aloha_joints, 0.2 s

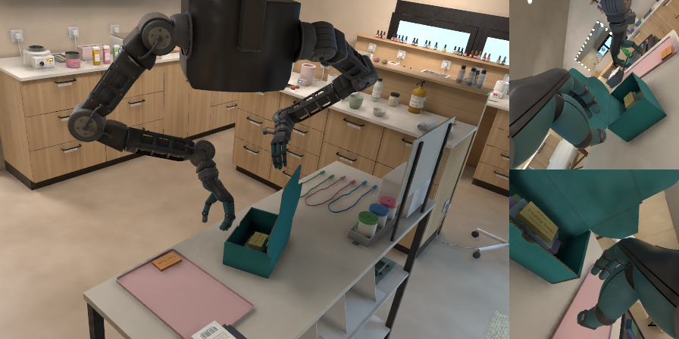R joints -2 43 -84 121 -46 -68 50, 200 -83 998, 33 -28 -90, 74 67 6, 62, tips 14 8 124, 21 85 125, 4 86 125, -12 86 122. L joints -50 60 -74 107 -119 -80 111, -49 211 1060, 58 -3 -82, -69 51 -51, 25, tips 15 -27 124, 21 -67 125, 4 -67 125, -13 -68 122. Torso joints 662. Base. Camera 1311 -389 1770, -84 31 -45, 30 95 11
[-0.869, 1.039, -1.284, 1.862, -2.085, -1.397, 1.931, 0.26, 0.015, -0.027, 0.124, 0.021, -0.067, 0.125, 0.004, -0.067, 0.125, -0.013, -0.068, 0.122, -0.030, 0.744, -1.461, 2.107, -0.798, -1.184, 0.869, 0.65, 0.014, 0.008, 0.124, 0.021, 0.085, 0.125, 0.004, 0.086, 0.125, -0.012, 0.086, 0.122, 0.662, 0.000, 0.000, 0.000]

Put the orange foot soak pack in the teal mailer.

[-0.869, 1.039, -1.284, 1.862, -2.084, -1.398, 1.929, 0.26, 0.015, -0.027, 0.124, 0.021, -0.067, 0.125, 0.004, -0.068, 0.125, -0.013, -0.068, 0.122, -0.035, 0.838, -1.453, 2.107, -0.818, -1.174, 0.981, 0.65, 0.015, 0.008, 0.124, 0.021, 0.085, 0.125, 0.004, 0.086, 0.125, -0.012, 0.086, 0.122, 0.661, 0.000, 0.000, 0.000]
